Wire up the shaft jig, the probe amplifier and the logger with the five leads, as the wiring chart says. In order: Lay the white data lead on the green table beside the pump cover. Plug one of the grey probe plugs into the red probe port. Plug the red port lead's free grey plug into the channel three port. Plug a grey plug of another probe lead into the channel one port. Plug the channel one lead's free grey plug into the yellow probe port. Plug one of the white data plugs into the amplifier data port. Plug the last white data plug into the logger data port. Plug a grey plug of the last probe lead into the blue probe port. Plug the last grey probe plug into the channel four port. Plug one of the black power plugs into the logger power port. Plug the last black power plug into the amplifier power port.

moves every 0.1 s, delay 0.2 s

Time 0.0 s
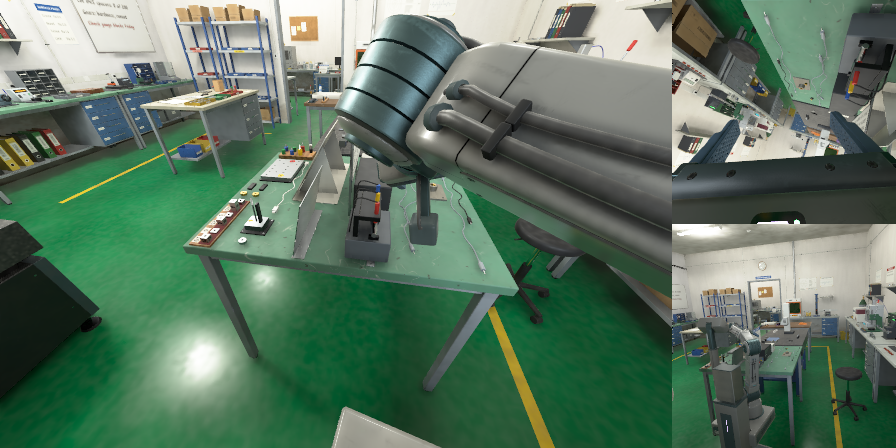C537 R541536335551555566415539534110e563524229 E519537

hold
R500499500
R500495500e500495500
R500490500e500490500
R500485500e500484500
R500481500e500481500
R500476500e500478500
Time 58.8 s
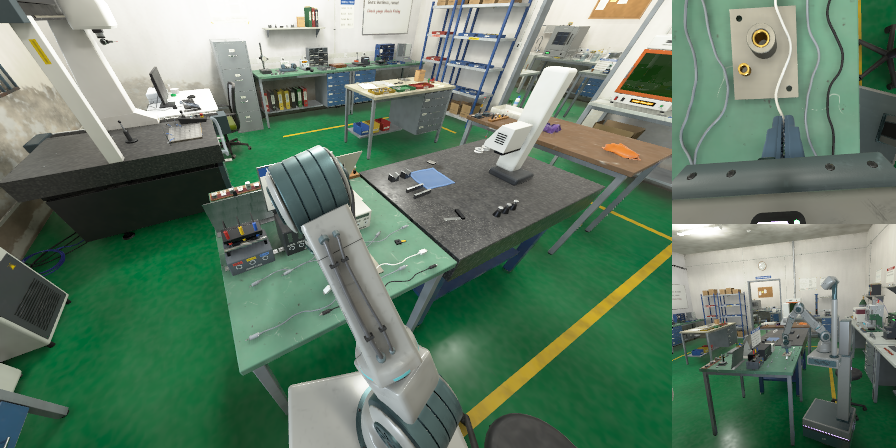C542 R506672376530594516548500412002e490542320 E490542

R506513503
R506511503
R504508502
R503506501
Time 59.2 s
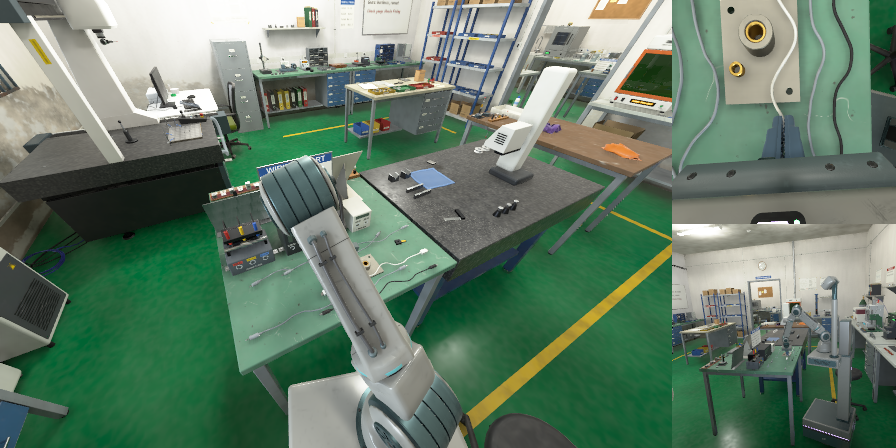C542 R508679377531594517548500412002e487548325 E490542

hold
hold
hold
hold
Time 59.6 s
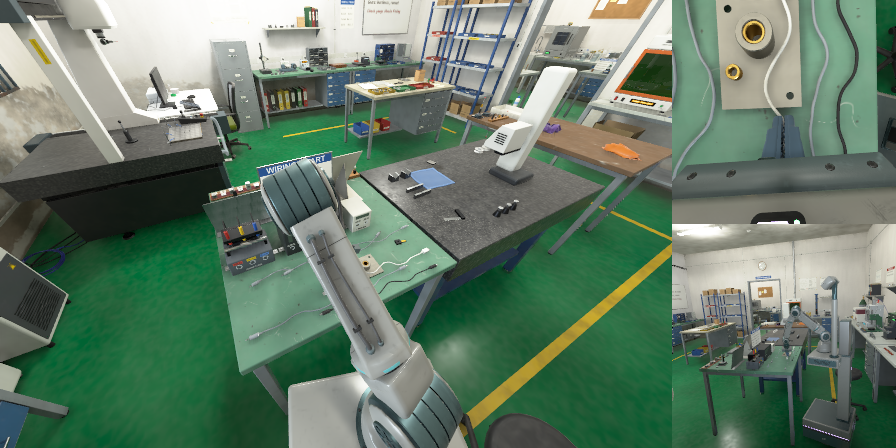C542 R510681377531594517548500412002e486549327 E490542

hold
hold
hold
hold
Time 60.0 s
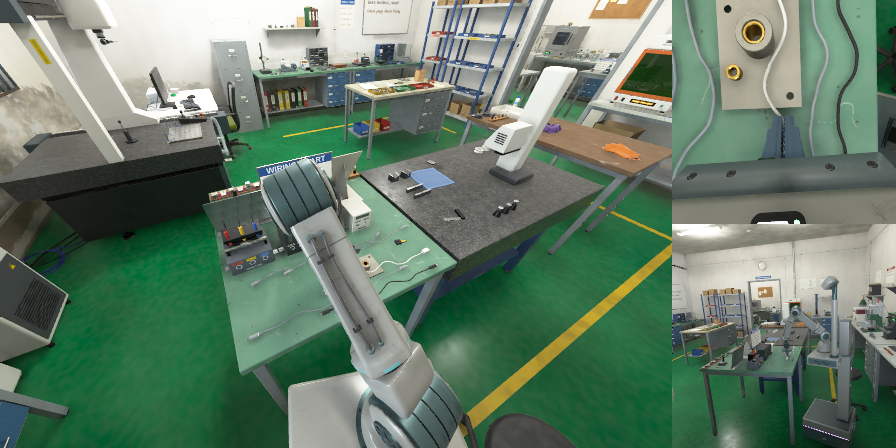C542 R510681377531594517548500412002e486549327 E490542

R500500500500500500511
hold
hold
hold
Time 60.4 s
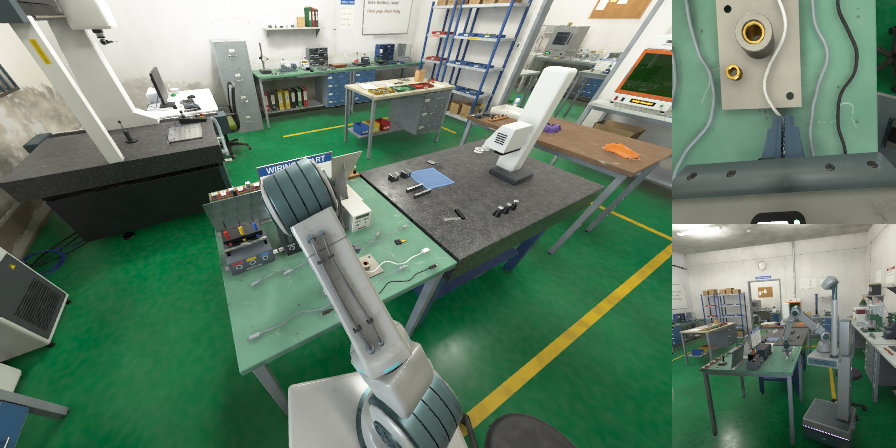C542 R510681377531594517548500412005e486549327 E490542

R500500500500499500487
R500492500501497499500
R500481500502495499540
R498468501503491499540
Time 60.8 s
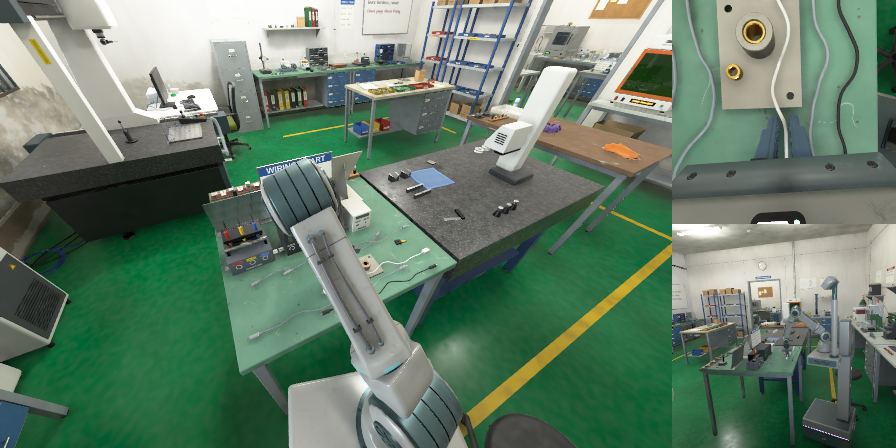C542 R510681377531594517549500413003e486549327 E490542

R497461502503487499540
R495461503504484499540
R494466503505482498540
R492470503505481498535
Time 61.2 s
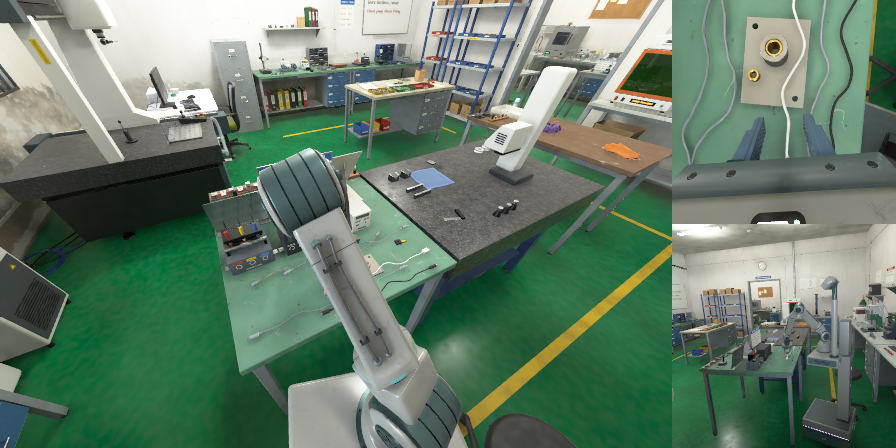C542 R509668378529592525561503421061e489542318 E490542

R491471504505481498500
R491471505505482498500
R491472504505482498500
R490471504505482499500
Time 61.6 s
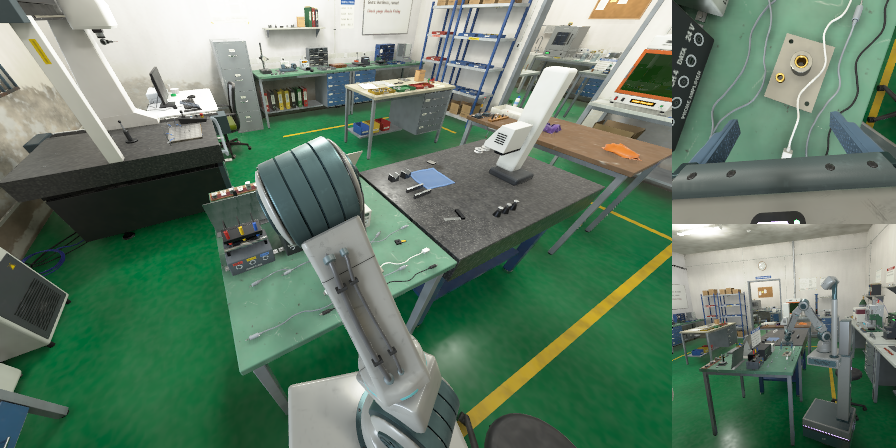C542 R506656379523589539579506440110e493534307 E490542

R491471504505481499500
R491471504505481498500e526486481
R490472504505481498500e527487483
R490471504505482498500
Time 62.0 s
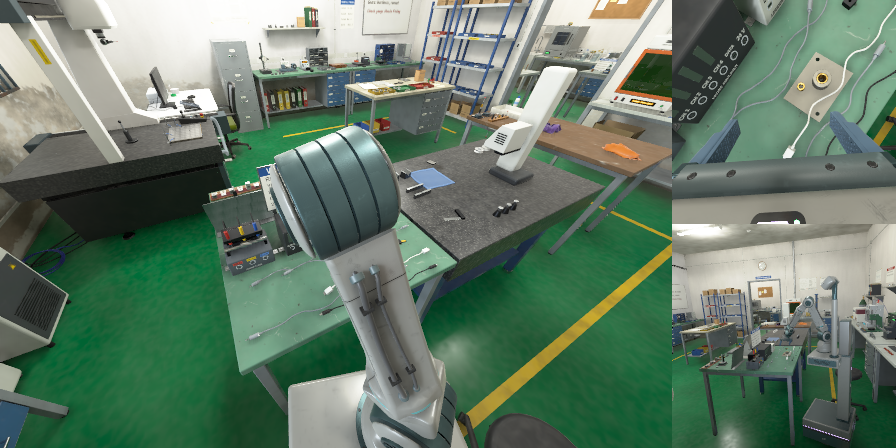C542 R502645381513586550592508463110e500528297 E490542

R490471504505482499500
R489471504505482499500
R489472503505481499500
R490472503505481498500
